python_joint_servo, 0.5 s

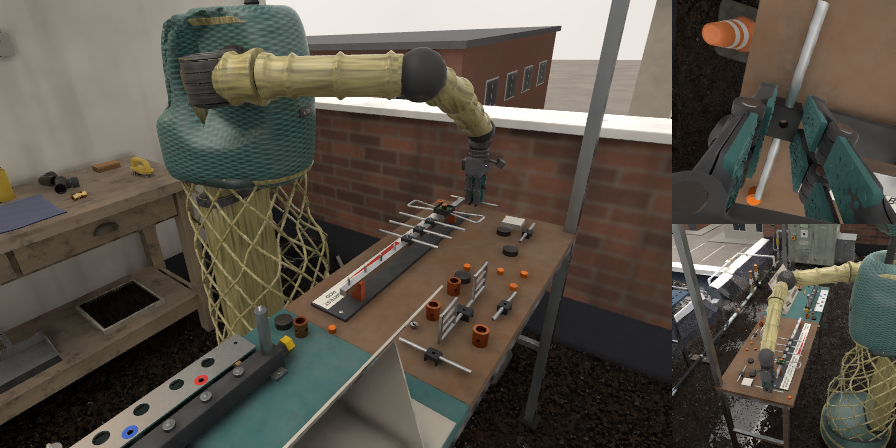R joints 92 -13 62 77 -81 -63 97, 636 347 54, 1 0 -100, -18 -98 0, 23. Torso joints 808. Base. Camera 888 -1019 616, -46 77 -44, 87 49 -5
arm.servo_j([1.600, -0.218, 1.074, 1.336, -1.422, -1.094, 1.697])
arm.gripper.move(0.023)
torso.move(0.808)
base.move(0.000, 0.000, 0.000)

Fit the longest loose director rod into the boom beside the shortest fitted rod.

arm.servo_j([1.727, -0.038, 1.105, 1.614, -1.424, -1.103, 1.765])
arm.gripper.move(0.014)
torso.move(0.809)
